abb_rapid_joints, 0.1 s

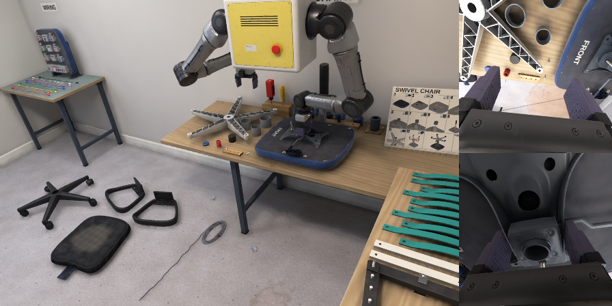R joints 15 15 -73 92 19 -83 -20, 265 -4 745, 0 0 -100, -100 0 0, 77. L joints -11 50 -12 130 45 -98 38, 295 338 949, 0 0 -100, 0 -100 0, 94. Torso joints 485. Base. Camera -1225 -672 1640, 67 53 -52, 55 -82 -14
T_ROB_R: MoveAbsJ [15.0,14.7,-72.6,91.9,18.6,-82.7,-20.2], vmax, fine, tool0;
T_ROB_R: g_MoveTo 77.4;
T_ROB_L: MoveAbsJ [-11.0,50.4,-12.3,130.5,44.9,-98.2,37.5], vmax, fine, tool0;
T_ROB_L: g_MoveTo 94.0;
Set_torso [484.8];
Set_base [0.0,0.0,0.0];

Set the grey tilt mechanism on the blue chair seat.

T_ROB_R: MoveAbsJ [14.9,14.5,-72.5,90.9,19.0,-81.9,-20.5], vmax, fine, tool0;
T_ROB_R: g_MoveTo 90.4;
T_ROB_L: MoveAbsJ [-11.0,50.4,-12.2,130.4,44.9,-98.1,37.4], vmax, fine, tool0;
Set_base [-0.1,0.2,0.0];
